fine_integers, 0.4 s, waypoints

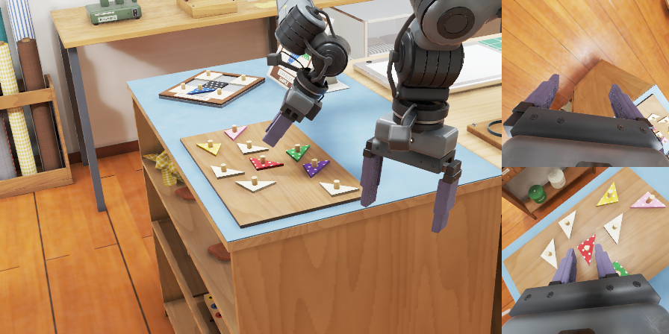R 383 -86 80, 53 -28 -80, -47 -88 0, 36. L 388 455 180, 13 -2 -99, 55 -83 9, 94. Base. Camera 815 1188 653, -26 -86 -43, -95 32 -7
38316,-8552,7977,27598,-6895,9244,3649,38776,45526,17961,29428,9011,1766,9400,0,0,0

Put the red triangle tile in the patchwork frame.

40759,-9913,3808,27600,-6855,9267,3649,38742,45518,17948,29424,9010,1759,9400,-7,-5,4
